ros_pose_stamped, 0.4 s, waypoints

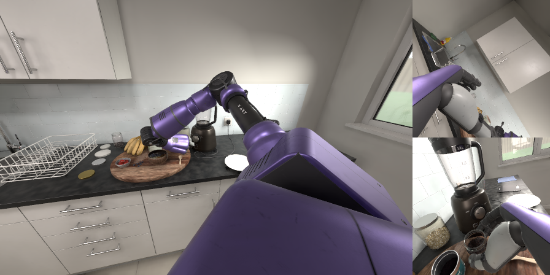R 782 -751 77, 48 -54 -69, -75 -67 0, 73, tips 26 31 217, 42 130 219, 11 129 219, -17 71 107, -37 70 96. L 649 54 369, 12 -98 14, -99 -12 0, 168, tips 26 18 216, 37 -182 218, 7 -183 219, -22 -184 213, -49 -181 180. Camera 110 -77 569, 50 -76 -41, -83 -55 1
right_pose: {position: {x: 0.7824, y: -0.7511, z: 0.0775}, orientation: {x: 0.840, y: -0.376, z: 0.357, w: 0.160}}
right_gripper: {position: 0.0726}
right_thumb: {thumb_x: 0.0259, thumb_y: 0.0308, thumb_z: 0.2175}
right_index: {index_x: 0.0416, index_y: 0.1302, index_z: 0.2191}
right_middle: {middle_x: 0.0108, middle_y: 0.1289, middle_z: 0.2186}
right_ring: {ring_x: -0.0169, ring_y: 0.0708, ring_z: 0.1071}
right_little: {little_x: -0.0369, little_y: 0.0703, little_z: 0.0964}
left_pose: {position: {x: 0.6491, y: 0.0536, z: 0.3686}, orientation: {x: 0.491, y: -0.434, z: 0.565, w: 0.501}}
left_gripper: {position: 0.1680}
left_thumb: {thumb_x: 0.0262, thumb_y: 0.0185, thumb_z: 0.2162}
left_index: {index_x: 0.0369, index_y: -0.1823, index_z: 0.2183}
left_middle: {middle_x: 0.0070, middle_y: -0.1829, middle_z: 0.2193}
left_ring: {ring_x: -0.0219, ring_y: -0.1840, ring_z: 0.2127}
left_little: {little_x: -0.0491, little_y: -0.1807, little_z: 0.1800}

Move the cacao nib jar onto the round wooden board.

right_pose: {position: {x: 0.7826, y: -0.7508, z: 0.0801}, orientation: {x: 0.840, y: -0.375, z: 0.358, w: 0.160}}
right_gripper: {position: 0.0576}
right_thumb: {thumb_x: 0.0279, thumb_y: 0.0476, thumb_z: 0.2155}
right_index: {index_x: 0.0407, index_y: 0.1195, index_z: 0.2176}
right_middle: {middle_x: 0.0107, middle_y: 0.1205, middle_z: 0.2166}
right_ring: {ring_x: -0.0178, ring_y: 0.0721, ring_z: 0.0995}
right_little: {little_x: -0.0370, little_y: 0.0721, little_z: 0.0898}
left_pose: {position: {x: 0.6490, y: 0.0536, z: 0.3686}, orientation: {x: 0.491, y: -0.434, z: 0.565, w: 0.501}}
